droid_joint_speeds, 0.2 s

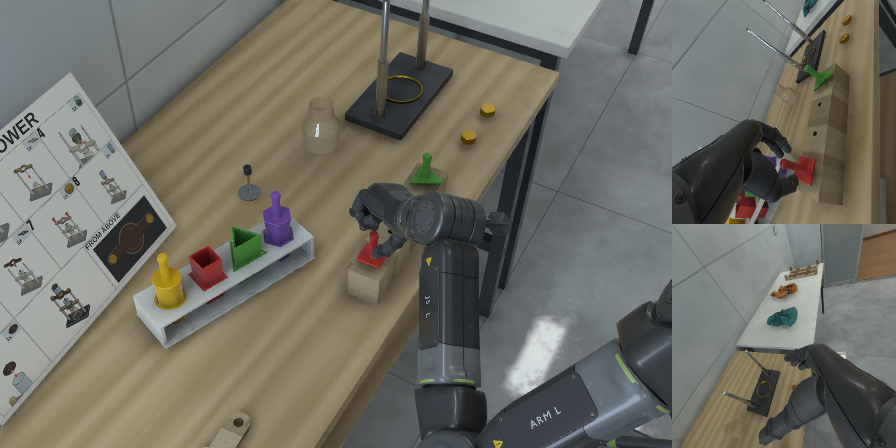R joints 11 134 29 136 -87 80 -9, 381 -303 1201, 77 16 -62, 3 -98 -22, 96, tips 15 -12 123, 21 106 124, 4 106 125, -13 107 122, -28 104 102. L joints 38 30 -47 120 22 -72 9, 482 68 866, 38 9 -92, -67 71 -21, 33, tips 15 -23 124, 24 -70 126, 7 -71 126, -10 -40 66, -21 -39 60. Torso joints 262. Base. Camera 100 854 1800, 34 -60 -72, -87 -50 1

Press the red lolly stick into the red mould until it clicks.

[0.00, 0.00, 0.00, 0.00, 0.00, 0.00, 0.00, 0.00, 0.000, 0.000, 0.000, 0.000, 0.000, 0.000, 0.000, 0.000, 0.000, 0.000, 0.000, 0.000, 0.000, 0.000, 0.000, -0.09, 0.01, -0.03, -0.06, -0.08, 0.12, 0.00, 0.66, 0.000, 0.000, 0.000, 0.000, 0.000, 0.000, 0.000, 0.000, 0.000, 0.000, 0.000, 0.000, 0.000, 0.000, 0.000, 0.000, 0.000, 0.000, 0.00]
